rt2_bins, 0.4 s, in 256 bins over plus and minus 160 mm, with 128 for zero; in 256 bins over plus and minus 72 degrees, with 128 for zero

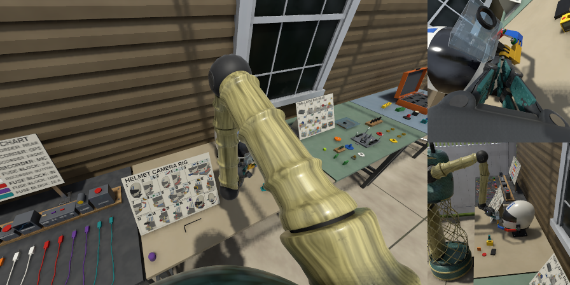R 704 -339 979, 74 -61 -29, -42 -9 -90, 7. Base. Head -15 40. Camera 132 -23 1684, 74 -19 -64, -26 -97 0

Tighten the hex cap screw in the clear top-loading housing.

0 128 129 129 134 101 127 254 128 128 128 128 128
